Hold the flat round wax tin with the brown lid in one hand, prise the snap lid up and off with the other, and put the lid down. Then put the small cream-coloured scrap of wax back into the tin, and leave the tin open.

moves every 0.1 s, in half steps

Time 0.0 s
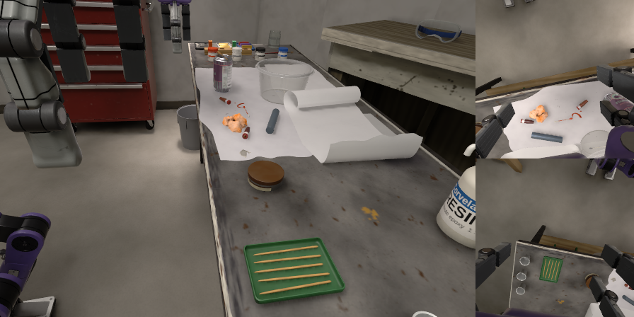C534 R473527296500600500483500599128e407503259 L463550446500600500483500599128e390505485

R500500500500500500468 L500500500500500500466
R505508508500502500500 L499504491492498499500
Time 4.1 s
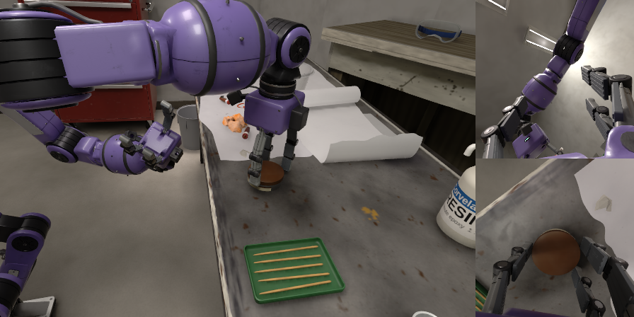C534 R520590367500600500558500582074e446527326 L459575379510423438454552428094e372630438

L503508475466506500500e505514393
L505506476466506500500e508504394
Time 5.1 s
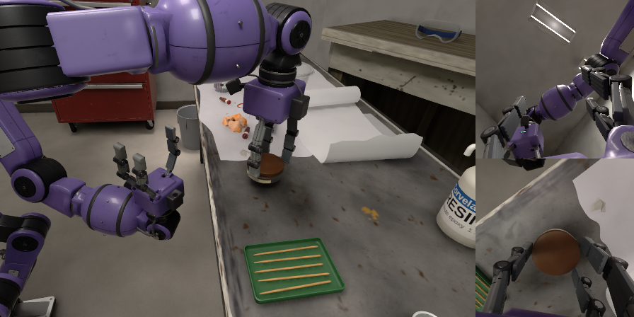C534 R518583367500600500558500582074e445523323 L461579368500400495443504418094e380623390

R427430500500500500500
R416438500 L501500498496500500500
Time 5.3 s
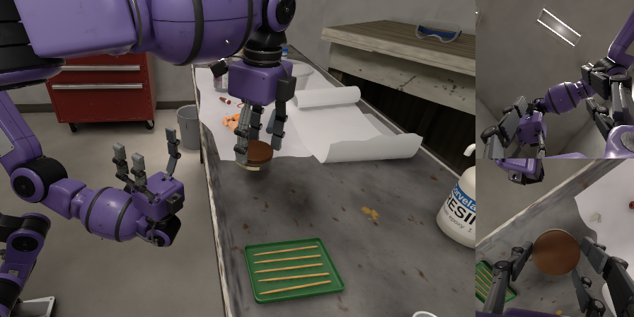C534 R510575367501600500558500582074e443517315 L461578367499400500442501419094e382621388

R412444501 L499500502
R410448500
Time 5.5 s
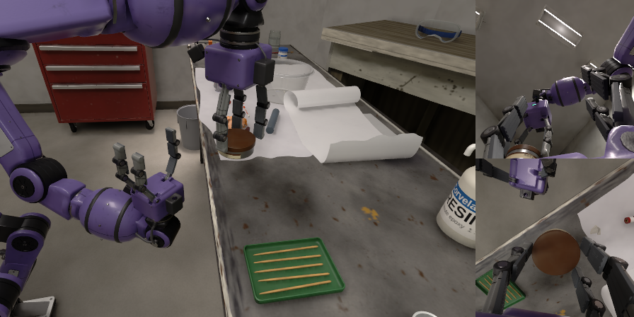C534 R503570367501600500558499582074e440512307 L461579367500400501442500418094e382621387

R406456498e471462446
R402466499e470464450
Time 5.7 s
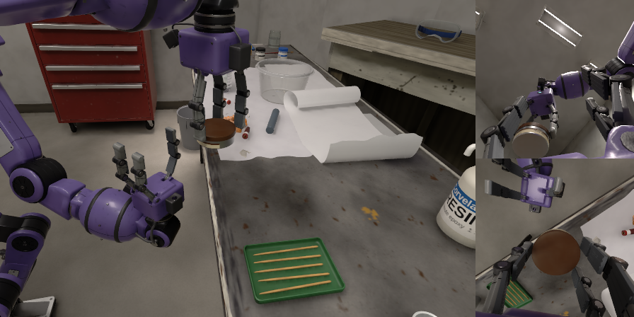C534 R490564367501600500558499582074e437508301 L461578367500400500442500418094e382621388

R397480499
R396494499
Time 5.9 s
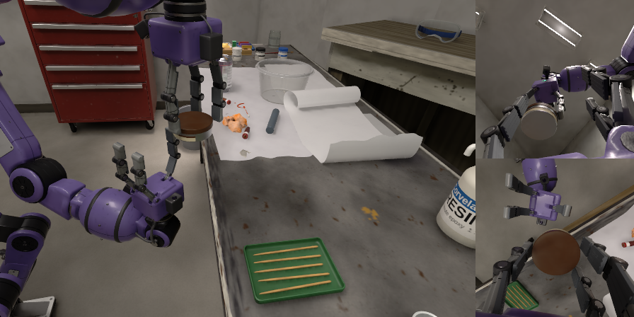C534 R482561367501600500558499582074e434505295 L461578367500400500442500418094e382621388

R402504499
R412514501
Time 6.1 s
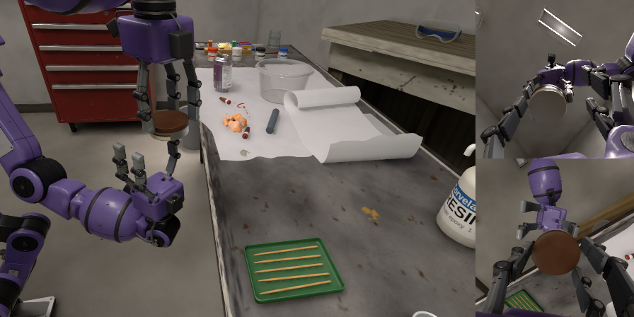C534 R470561367501600500558499582074e432504290 L461578367500400500442500418094e382621388

R444526500e492500482
R478534500e500504496
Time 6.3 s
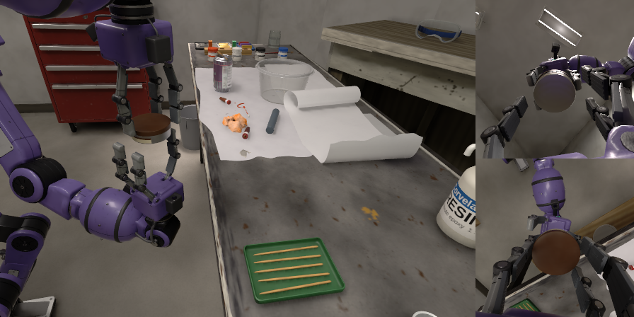C534 R461564366501600500558500582074e430504288 L461578367500400500442500418094e382621388

R497526501
R500512500
